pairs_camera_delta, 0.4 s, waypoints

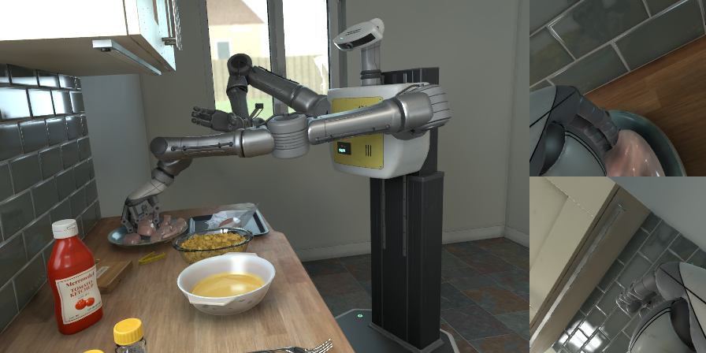R -152 -185 1207, -11 10 -99, -97 -24 9, 104, tips 9 -10 133, 25 112 135, 7 113 135, -11 113 131. L -350 147 1136, 3 97 25, 92 -12 37, 32, tips 14 -24 134, 25 -72 135, 7 -73 135, -11 -46 60. Camera 370, -6 -98 -20

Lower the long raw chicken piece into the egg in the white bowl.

R: position x=+0 y=+0 z=+0 rotation rx=+0.0 ry=+0.0 rz=+0.1 | L: position x=+0 y=-24 z=-5 rotation rx=-0.1 ry=+0.0 rz=+0.2 grip=-15 thumb thumb_x=+1 thumb_y=-15 thumb_z=-3 index index_x=+0 index_y=+7 index_z=-1 middle middle_x=-1 middle_y=+7 middle_z=-3 ring ring_x=+0 ring_y=+1 ring_z=+0
